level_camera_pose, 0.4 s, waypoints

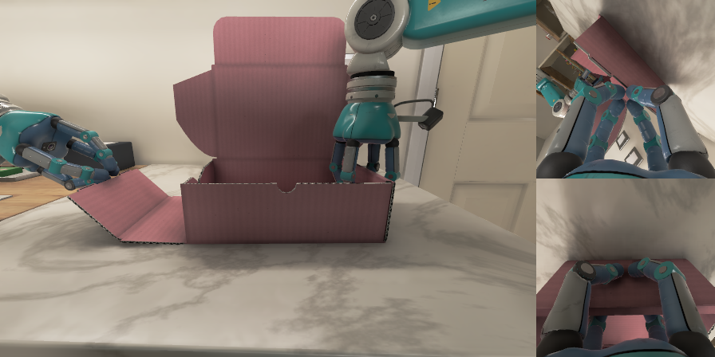R 134 107 319, 0 100 -1, -71 -1 -70, 11, tips 0 -12 121, 13 0 121, 0 12 121, -12 0 121. L -232 73 314, 88 47 2, -47 88 -1, 7, tips 0 10 123, 10 0 123, 0 -10 123, -11 0 123. Base. Head 6 15. Camera 144, 0 26 97, 100 0 0
R534527330500600499429499430011t500500500i500500500m500500500r500500500 L442518328588547502453588499007t500500500i500500500m500500500r500500500 B500500500 E500500

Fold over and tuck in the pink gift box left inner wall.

R534527330500600499429499430000t500513493i481499488m502483490r519499488 L451507329589546502454589499008t500501500i501500500
